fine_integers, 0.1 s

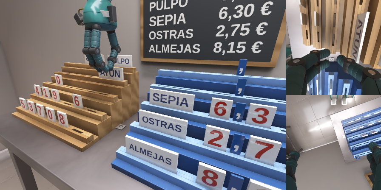R 422 -121 417, 0 0 -100, 0 100 0, 126, tips 0 -75 146, 12 74 147, -12 74 147. L 369 399 179, 3 0 -100, 96 28 3, 12, tips 0 15 145, 12 -14 147, -12 -14 146. Base. Head 45 19. Camera 174 66 222, 67 67 -32, 71 -71 0
42194,-12129,41685,11,-31408,-66,12610,0,-7489,14558,1151,7363,14674,-1152,7364,14674,36915,39862,17944,18767,24958,300,1166,0,1484,14499,1151,-1390,14655,-1151,-1394,14642,0,0,0,7840,3244

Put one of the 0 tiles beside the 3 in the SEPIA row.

42204,-12132,41680,10,-31408,-52,12610,0,-7487,14560,1152,7360,14675,-1151,7360,14675,35469,45041,17896,18788,24864,522,1180,0,1495,14501,1152,-1392,14666,-1152,-1371,14611,-2,10,0,7834,3243
